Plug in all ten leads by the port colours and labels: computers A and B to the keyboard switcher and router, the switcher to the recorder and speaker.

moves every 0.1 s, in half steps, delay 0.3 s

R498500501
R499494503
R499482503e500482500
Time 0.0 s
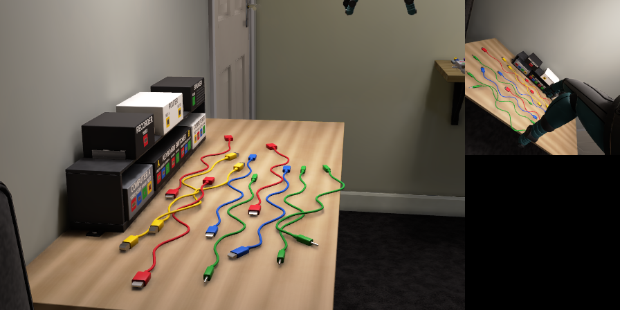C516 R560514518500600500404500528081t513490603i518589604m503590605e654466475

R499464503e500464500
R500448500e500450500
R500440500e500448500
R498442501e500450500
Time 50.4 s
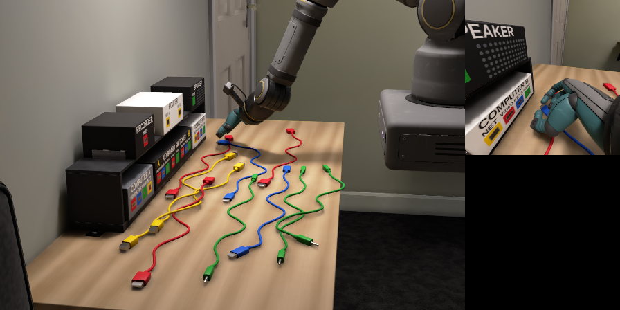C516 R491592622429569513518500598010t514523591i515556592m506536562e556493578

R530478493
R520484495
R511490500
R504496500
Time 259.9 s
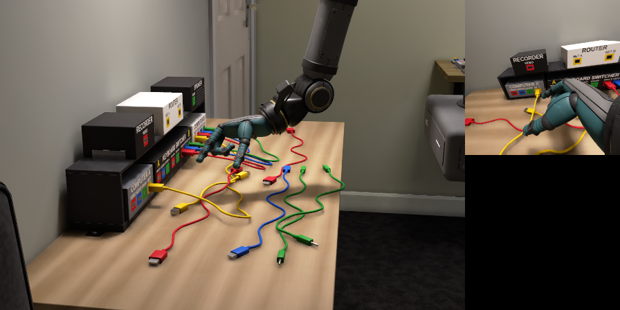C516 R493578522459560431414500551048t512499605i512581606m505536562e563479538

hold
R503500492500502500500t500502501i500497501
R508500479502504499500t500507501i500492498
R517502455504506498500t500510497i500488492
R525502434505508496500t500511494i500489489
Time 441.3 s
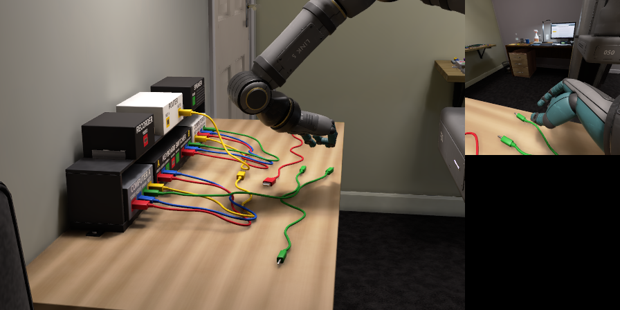C516 R542580553520570569596500472008t512525604i513554605m506536562e565498531

hold
hold
R501506506500502500500
R504514514500506500500
R510528526500512500500
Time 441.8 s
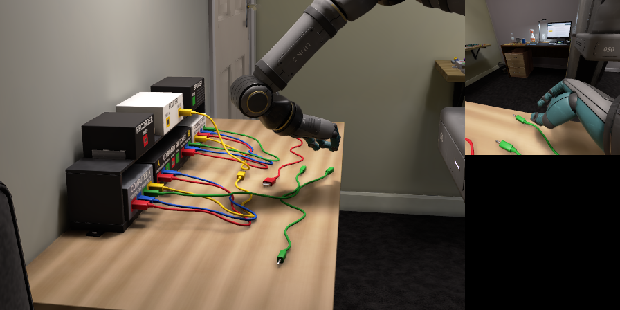C516 R544582554523570568595500468008t512525604i513554605m506536562e566500532

R513540538500516500500
R515548544500518500500
R515550542500518500500
R511548530500512500500
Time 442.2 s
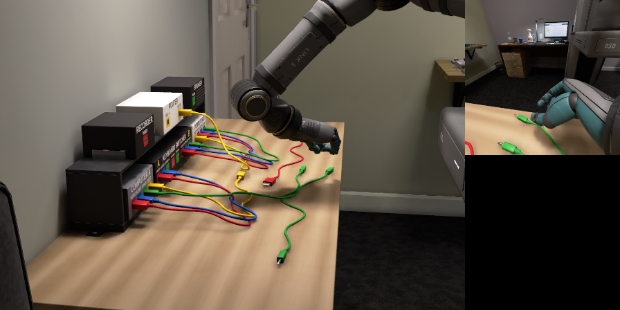C516 R545585557527570567593500463008t512525604i513554605m506536562e566502533

R506542519
R503530507501502502500
R501518502
hold
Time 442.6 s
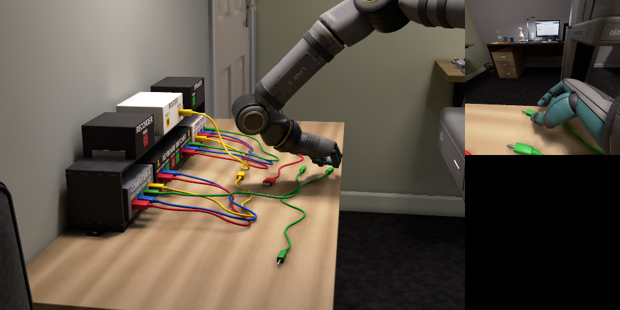C516 R548594564533570564589499454008t512525604i513554605m506536562e566511534

R500504500t500499500
hold
Ri499501500
hold
Rt499501500i499498500
Rt499503500i500496500
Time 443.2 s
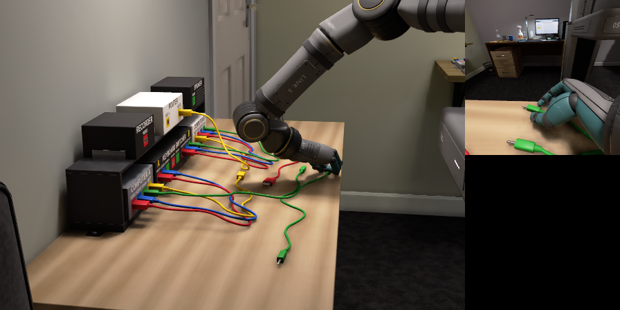C516 R548597565533570564588500453008t513525604i513554605m506536562e565515534

hold
Rt499504500i500495500
Rt499504500i500495500
Ri500494500
Rt499504500i500493499
Rt500504500i501492499
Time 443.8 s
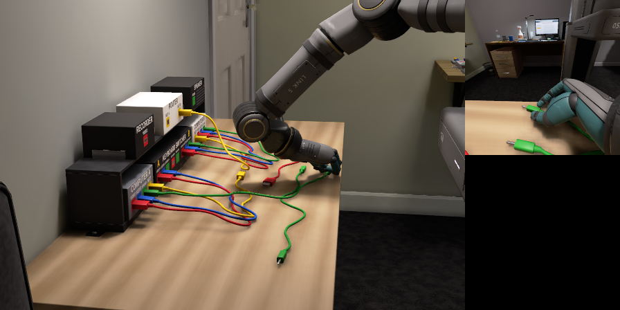C516 R548597565533569564588500453004t513527604i513552606m506536562e565515534

Rt500502499i501494498
Rt500508497i502488496m500500499
Rt501514495i503483493m500500497
Rt501516494i503482493
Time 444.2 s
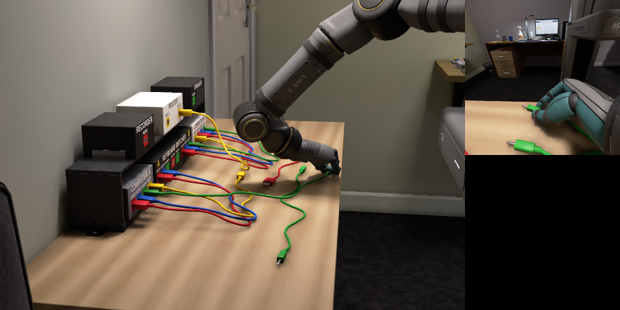C516 R548597565533569564588500453000t513530605i513549607m506536562e565515534

Rm500500497
Rm500500497
hold
hold
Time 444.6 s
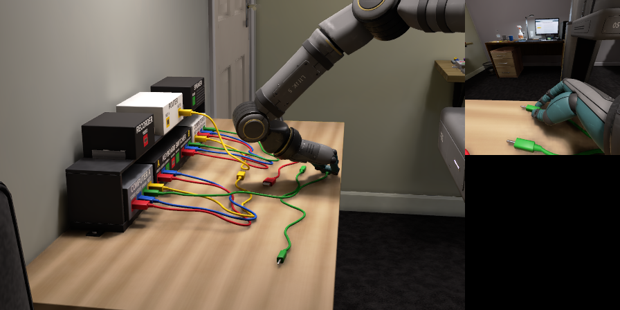C516 R548597565533569564588500453000t514531604i514547606m506536559e565515534

R500496500t501517494i503482492m500500497
R500486500
R497468497500498500500
R493450490500492500500t501512496i500487495m500501498
R481444472500480500500t503508498i499492497
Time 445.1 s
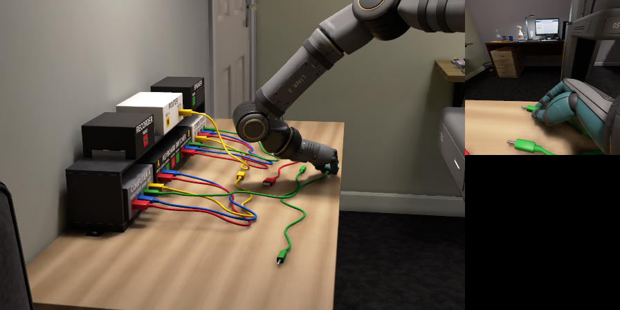C516 R548597565533570564588500453000t514530604i514547606m506536556e565515534

R469446455500470500500t504508497
R458460442499460498500
R456472437499458498500t502509497
R455482435499456498500e481476472
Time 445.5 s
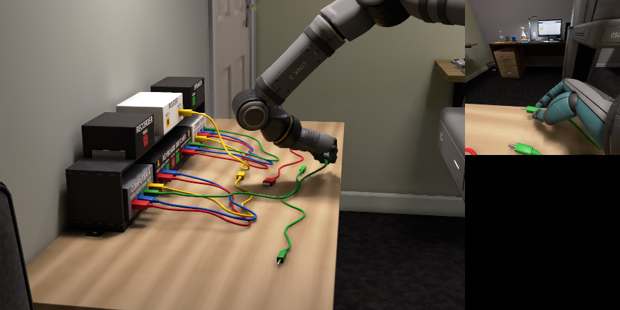C516 R547590563530570565591501458000t512530604i513547606m506537553e566508534

R456486437500456500500
R454486437500456500500
R454486437500456500500
R454486437500456500500
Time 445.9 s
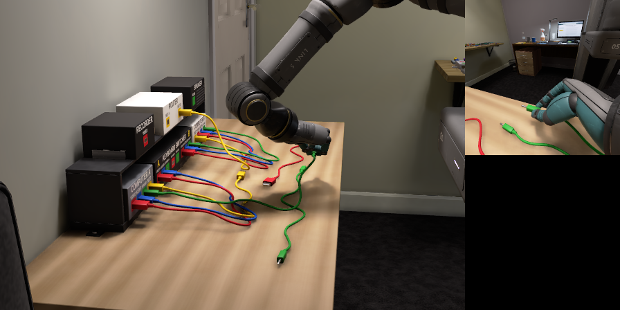C516 R539584554515570570598500479000t514530604i514547606m506537553e563500529

R457486438500456500500
R458486440500456500500
R457486443499454498500
R454490453501454497500
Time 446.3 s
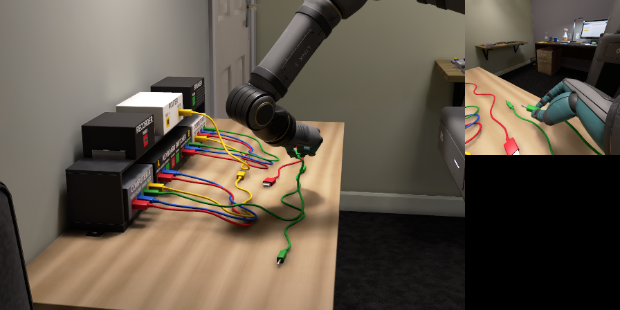C516 R530582542495570571600500507000t514530604i514547606m506537553e559497523

R455492463502456495500e489496476
R458498484506458489500
R460502503509460485500
R460506523510460484500
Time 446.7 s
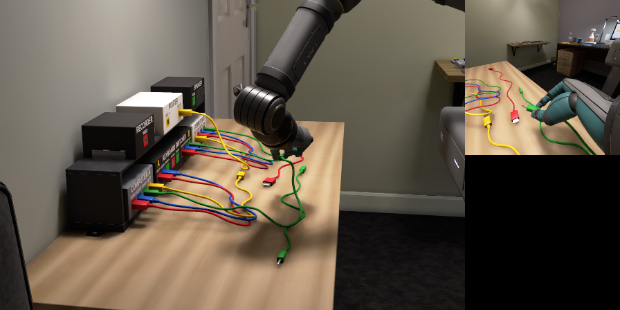C516 R521579530473570566592499539000t514530604i514547606m506537553e556494516

R460508533511460486500
R459510541508458490500
R458510543506456495500t500510497i501490497
R457510546502456499500t500511496i502489496
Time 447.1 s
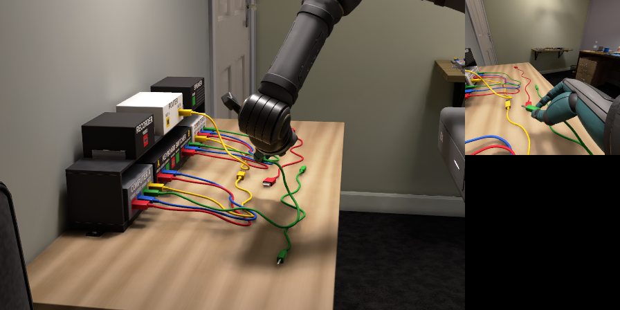C516 R513579528463570561581491559000t514530604i514547606m506537553e555494513

R457510546498456501500t500513496i502487495
R459510545493458503500t501514495i503485494
R459510545487458506500t502516494i503483493
R454514545482460508500t502518493i503482492
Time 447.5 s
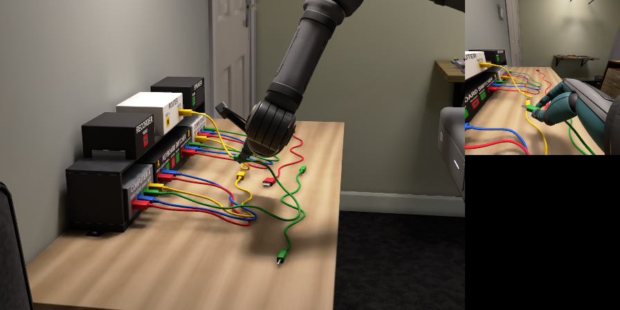C516 R504581536450569552559483579000t513530604i513548606m506537553e555494514

R447516544480464509500e524500539
R440522536483474506500t503517493
R434524528486484504500t505517493
R438522519
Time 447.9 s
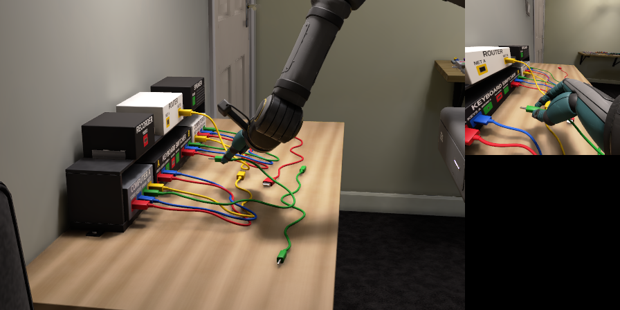C516 R497583542438570535539488591000t513530604i516547606m506537553e559491519

R449518512
R464512508
R477508504t505511496i499487495
R490504502t505507498i498491497
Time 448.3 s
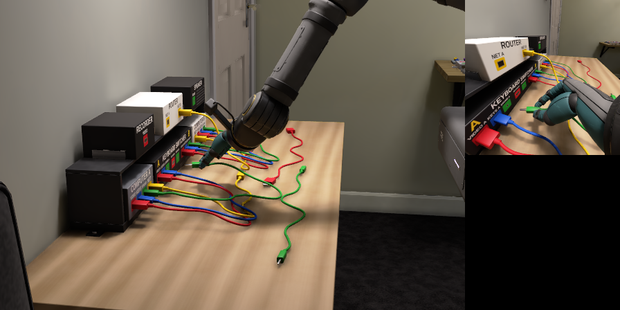C516 R484588548432571518524499597000t511531604i516547606m506537553e559495523

Rt505508498i499492497
hold
hold
hold
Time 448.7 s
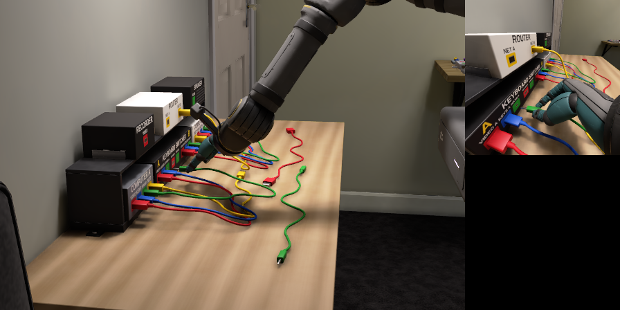C516 R479590549431571517524500597000t513530604i513547606m506537553e557500522

R496500502501498502500
R492500501501496502500
R490500502t499508497
R492498501500496500500
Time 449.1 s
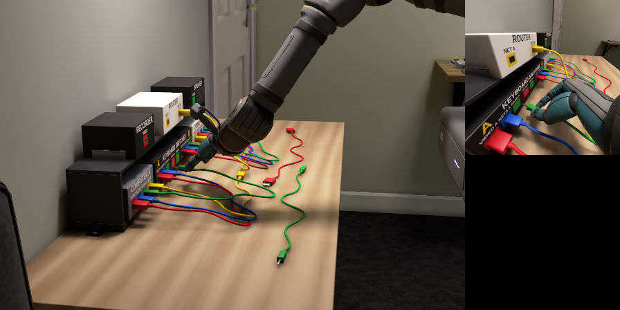C516 R479590549431570518525500597000t516530604i513548606m506537553e557500522

R494498501
R494498501
R494500501
R494500501
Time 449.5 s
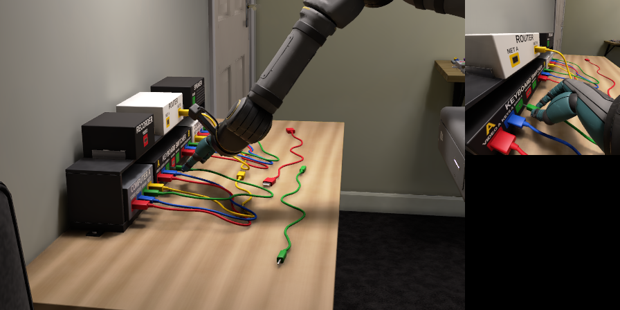C516 R478590550430570517523500597000t515530604i513548606m506537553e557500522

R495500502
R495498502
hold
hold
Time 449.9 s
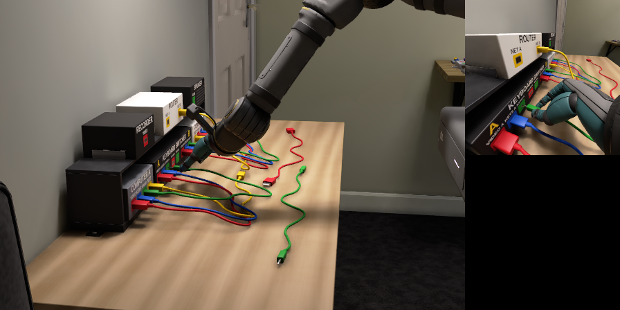C516 R476590550430570516522500598000t514530604i513548606m506537553e557501521

hold
R497500499t501513496i502486495m500500501
R495500498t502520492i504479491
Rt503525488i505474486
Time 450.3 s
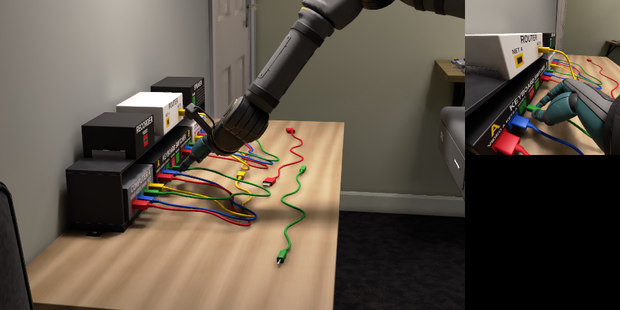C516 R476590550430570516522500598000t514530604i513548606m506537553e557501521

R496500500t503528486i506471484
Rt504530484i507468481m500500499
Rt504531483i507467480
hold
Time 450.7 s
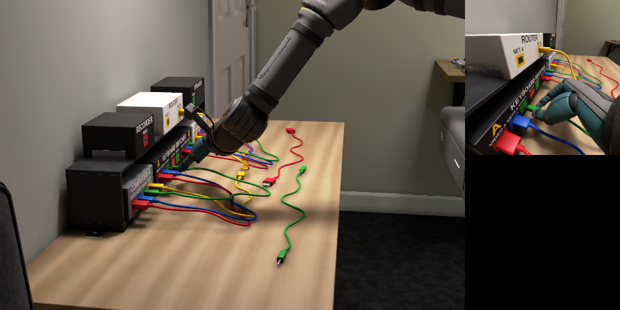C516 R476590550430570516522500598000t514531604i513547606m506537554e557501521

hold
R494500501
R492500501
R489500500
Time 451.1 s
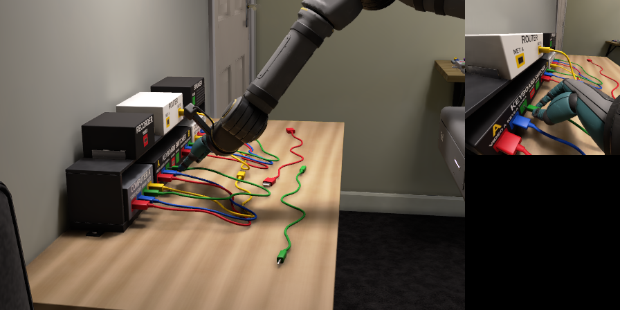C516 R475590550430570516522500598000t514532604i513547606m506537553e557501521

R488500499
R486500498
R486500498
R486502498
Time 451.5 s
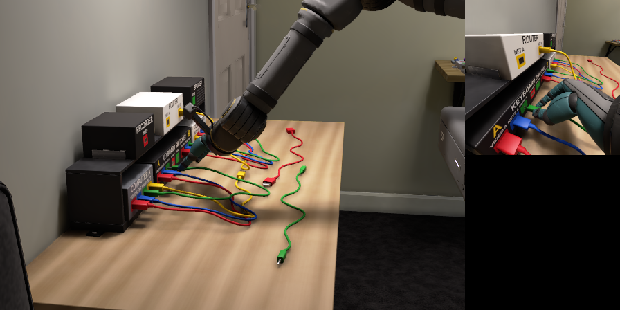C516 R475590550430570516522499598000t513532604i513547606m506537553e556502521

R486502498
R483502497
R481502497
R482502499
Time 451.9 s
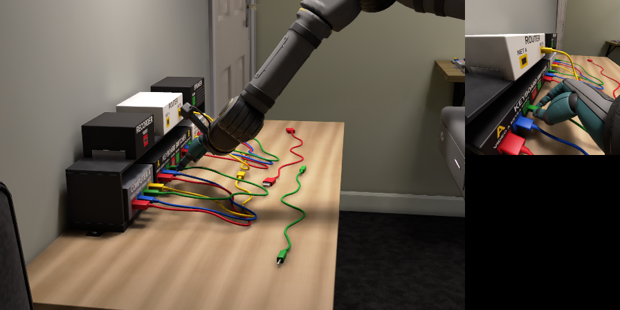C516 R474589550431570516522499597000t513532604i513548606m506537553e556502521

R480502500
Rt505529484i507466479
hold
hold
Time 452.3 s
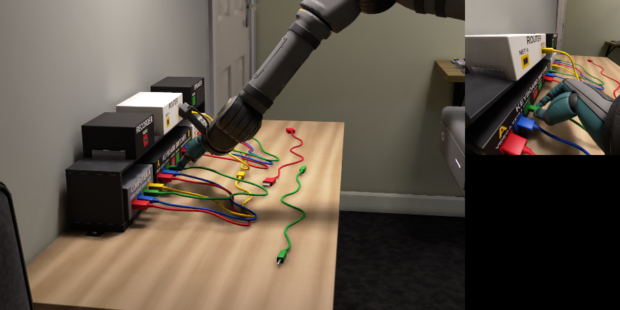C516 R473589550431570517523499597000t512533603i513548606m506537553e556503520

hold
hold
R482504495
hold
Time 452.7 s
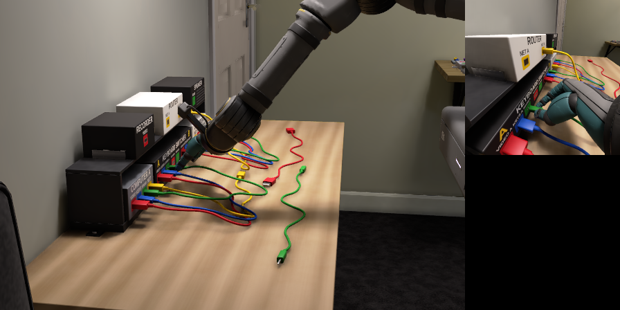C516 R473589550431570517523499597000t510533603i513548606m506537553e556503520

hold
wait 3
R488502497t504516494i504481492
R493500499t501500500i500499500
R496500500t500499500i500501500
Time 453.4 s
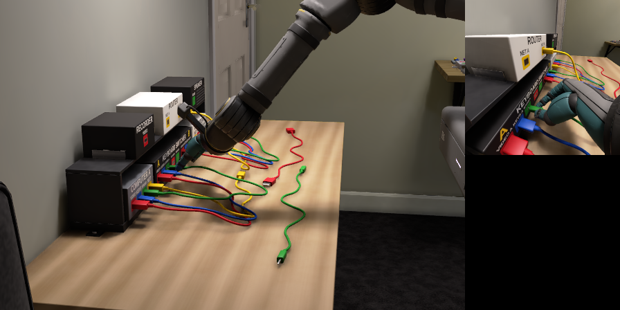C516 R473589550431570517523499597000t509533603i513548606m506537553e556503520

Rt500498500i500501500
Rt500498500i500501499
Rt501497500i500501499
Rt501496500i500502499
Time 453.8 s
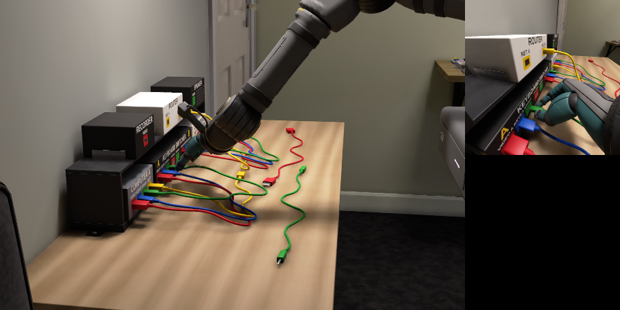C516 R473589550430570516522499598000t509532603i513551607m506537553e556503520

Rt501498500
R500500500
Rt500501500
hold
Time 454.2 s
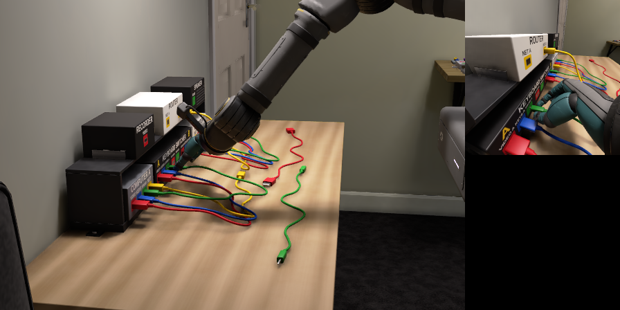C516 R472589550430570516522500598004t509529603i513552606m506537553e556503520

R507500501500496500500
R512500503499492503500t501499500m500499502
R513502505t501498501m500498503
R508506503t502498501i500499500m500499506
Rm500500504
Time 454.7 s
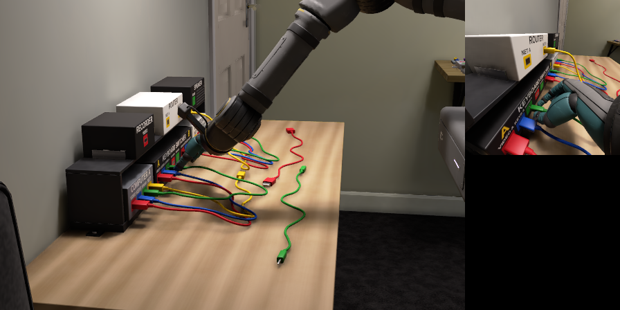C516 R473590550430570515521500598004t510529603i513553606m506537553e556503520

R500504500m500500503
Rm500500502
Rt501504501i501494500m500501504
hold
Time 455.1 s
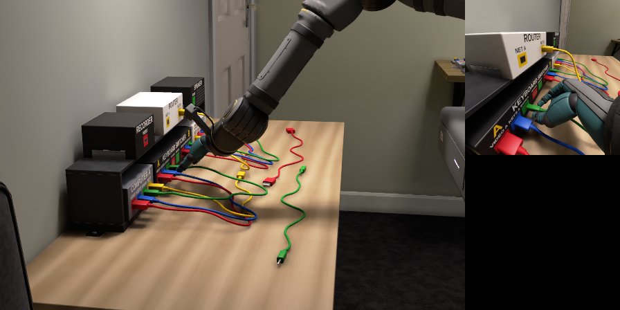C516 R474590551429569513518500598005t511527604i513553606m506536558e557502522

Rt501504500i501494500
Ri500498499
Rt501508497i501492497
Rt501514495i502485494m500500497
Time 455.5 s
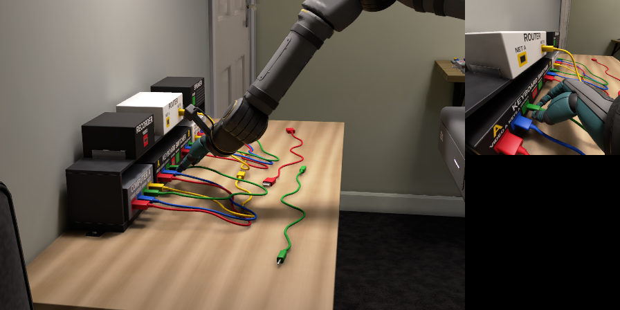C516 R474590551429569513518500598001t512529605i513549606m506537562e557502522

Rt502518493i503481492
hold
Rm500500497
hold
Rm500500497
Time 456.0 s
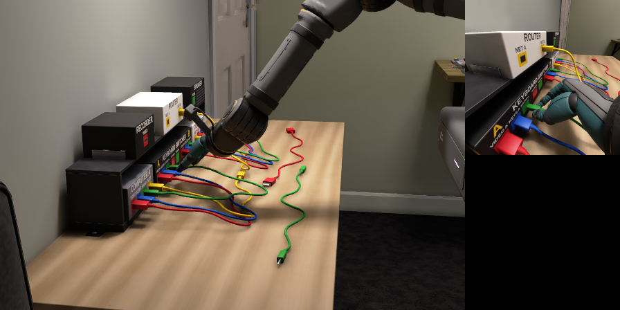C516 R474591551429569513518500598000t512531604i513548605m506537561e557502522

hold
Rt502517493m500500498
hold
Rt503517493m500500498
hold
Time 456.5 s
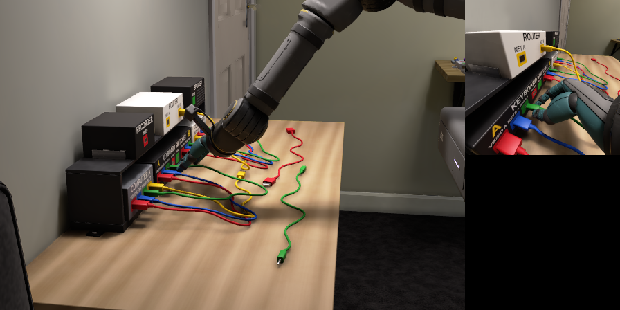C516 R474591551429569513519500598000t513531604i517547606m506537556e557502522

hold
R497498497t504525488i501474486m500501499
R493498494t506531483i503469480
R490498493t506532482i504468480
R489498494
R488498497i507469481
R486498498500498500500
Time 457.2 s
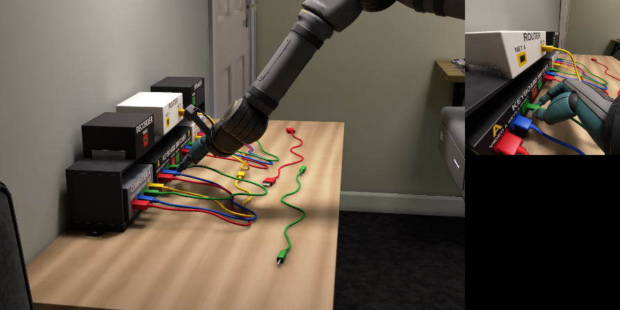C516 R474591551429569513519500598000t513531604i516547606m506537553e557502521

R486498498
R484500498
R484500498
hold
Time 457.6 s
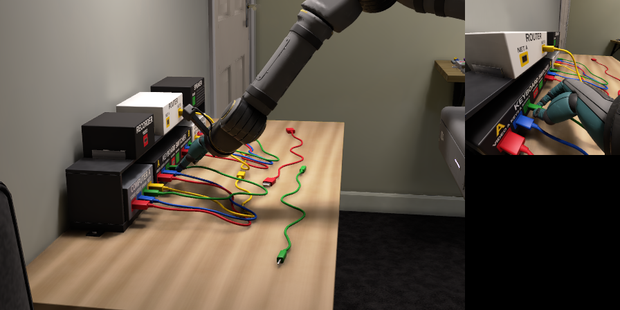C516 R474590550429569514519500598000t512532604i513548605m506538553e556502521

Rt505531483i507468480
hold
hold
hold
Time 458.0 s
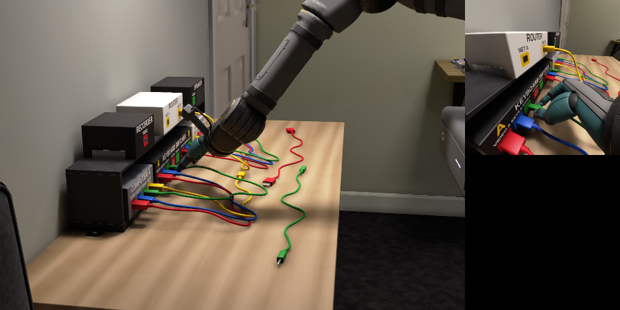C516 R473590550429570513519500598000t512532604i513548605m506538553e556503521

hold
R485500496
R484498494
R484496494
R485494496
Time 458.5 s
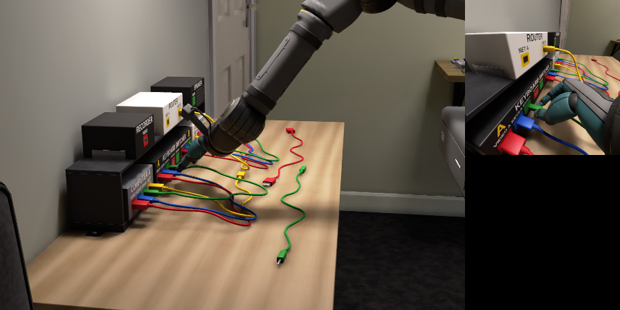C516 R473590550429570514519500598000t510533603i513548605m506538553e556503521

R484494498
R485494500
R486498502
hold
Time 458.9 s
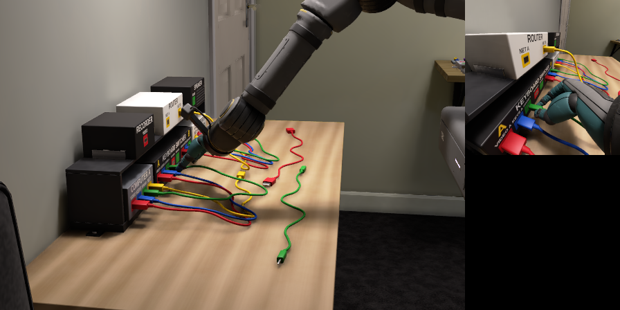C516 R473590550430570514519500598000t510533603i513549606m506538553e556502521

R487500499
R485498496
hold
hold
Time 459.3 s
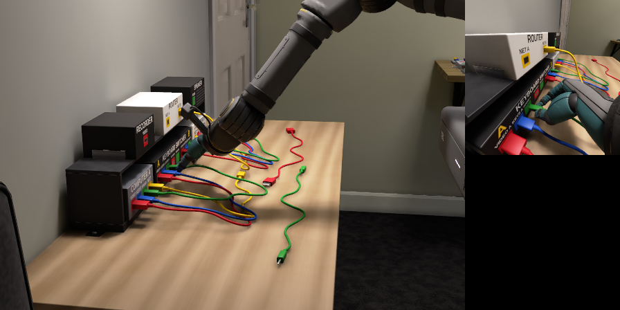C516 R473590550430570513519500598000t509533603i513548606m506538553e556502521

hold
R485500496
R485502496
R484502494
R483500492
R483498492
R484496494
R483496497
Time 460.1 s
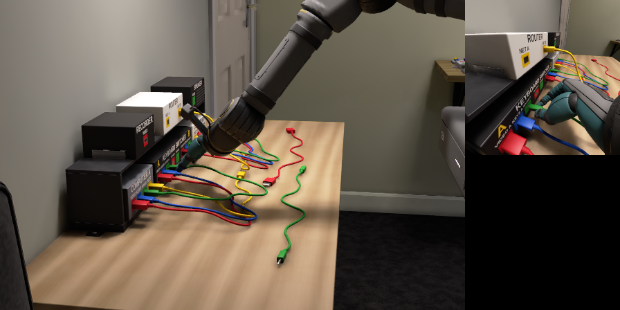C516 R473590550430570514519500598000t509533603i513548606m506538553e556503521

R485496500
R485498500
R485500500
R484500498
R483500497
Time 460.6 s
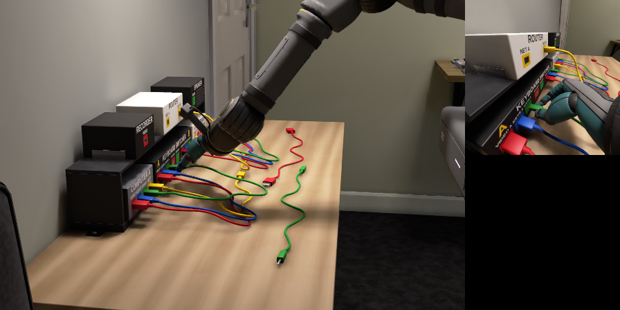C516 R473590550430570514519500598000t509534603i513549606m506538553e556503521

hold
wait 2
R490500498t504516493i503481492
R495498498t499500500i500499500
Rt500499500i499501500
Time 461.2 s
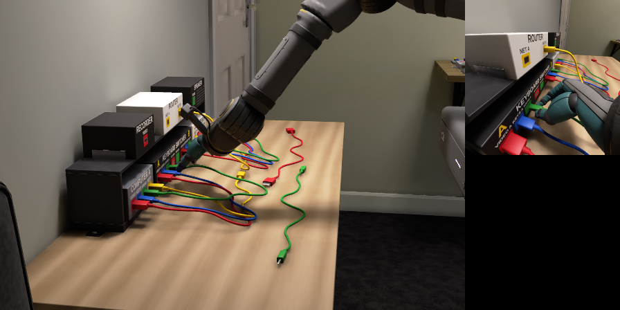C516 R473590550430570514519500598000t509534603i513549606m506538553e556503521

R493498499t500498500i497501500
Rt501498500i499501499
Rt501497500i499501499
Ri499502499
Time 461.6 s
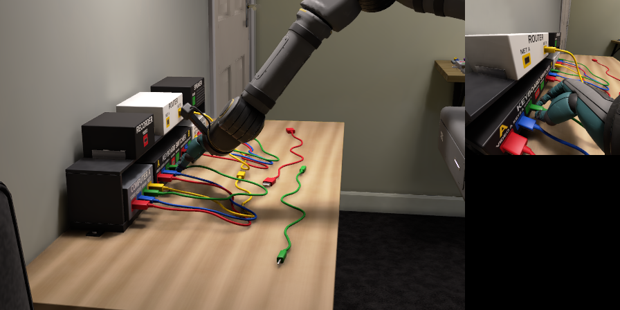C516 R473590550429569513518500598000t508532603i514551606m506538553e556502521

hold
hold
R508500503t500498500i500499500
R512500503i500499500
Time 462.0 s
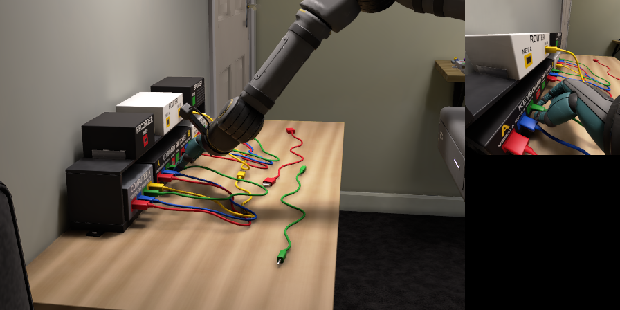C516 R472590550429569513518500598003t509530603i513553605m506538553e556502521

R512502503t500498500
Rt502499501m500500503
R503502501t503499501i500499500m500499506
Rt503499501m500499504
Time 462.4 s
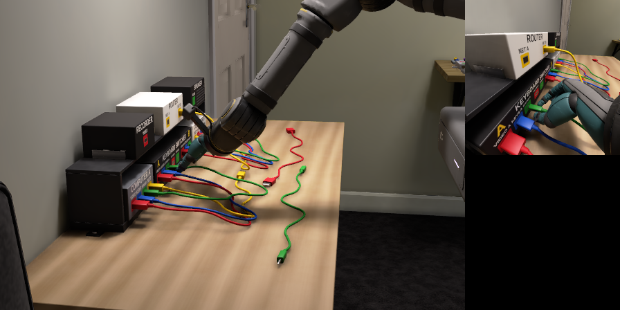C516 R474590550429569513518500598005t509528603i513553605m506538553e557502521

Rt503503501i501495500m499499507
hold
Rt501505500i501495500
Rt500501500i500498500
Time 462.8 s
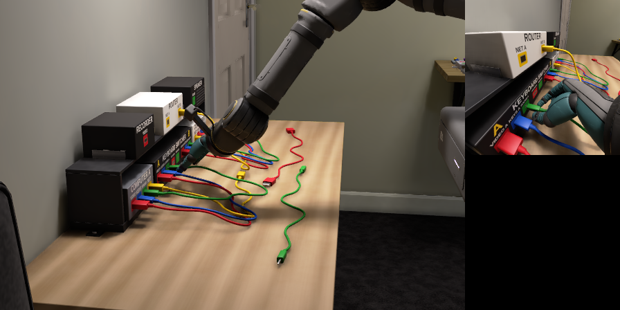C516 R474590550429569513518500598005t511527604i513552605m506537558e557502521

Rt501507497i501493497m500500499
Rt502514495i502486494m500500497
Rt502518493i503483493
Rm500500497
Rm500500497
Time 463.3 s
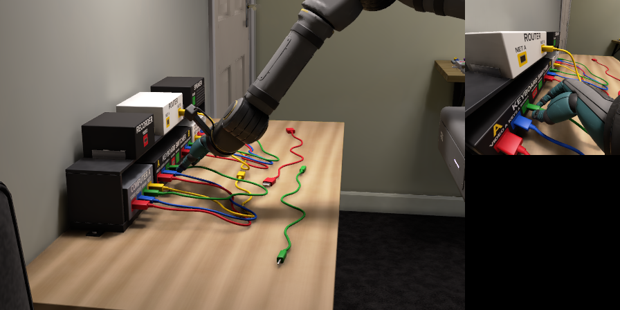C516 R474590550429569513518500598000t512530605i514549606m505536562e557502521

hold
Ri500483493m500500497
hold
hold
